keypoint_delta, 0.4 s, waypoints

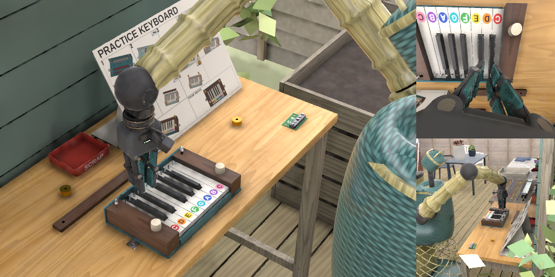R -142 945 1094, -1 100 0, -79 -1 -61, 16. Camera 1049, 0 61 79, 100 0 0

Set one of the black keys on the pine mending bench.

R529519495495499506509499492
